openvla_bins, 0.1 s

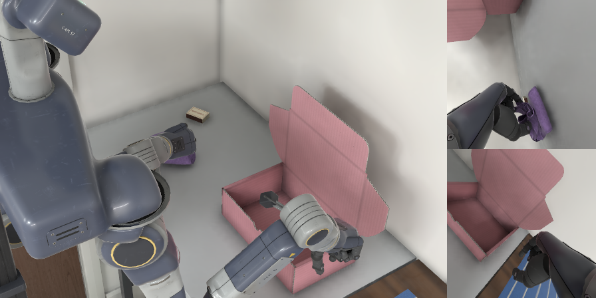R 197 215 1358, -1 77 64, 68 -46 57, 14, tips 15 26 124, 15 67 125, 6 43 74, -10 40 66, -21 39 60. L -123 -11 1779, -26 -10 96, -95 22 -24, 23, tips 15 -21 124, 15 -73 125, 7 -43 74, -10 -40 66, -22 -39 59. Base. Camera 1183, 1 -77 -64

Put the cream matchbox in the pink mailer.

128 128 128 128 128 128 37 128 128 128 128 128 128 128 128 128 128 128 128 128 128 128 130 127 122 122 129 127 62 128 128 128 128 128 128 128 128 128 128 128 128 128 128 128 128 128 128
